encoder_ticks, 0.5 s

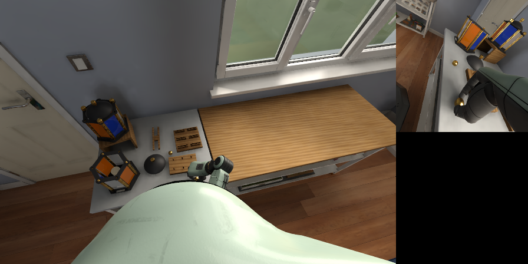R joints 32 -6 100 37 -96 -91, 406 -59 763, 0 0 -100, 46 89 0, 8, tips 20 36 148, 21 75 150, 8 52 86, -13 48 76. Torso joints 698. Base. Camera 101 -13 1667, 56 -10 -82, -18 -98 0
2408,1978,3191,2472,956,1017,8,20,36,148,21,75,150,8,52,86,-13,48,76,698,0,0,2048

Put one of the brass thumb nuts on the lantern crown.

2305,1971,3283,2473,933,1126,0,20,44,147,22,68,149,8,52,79,-13,49,70,698,0,0,2048
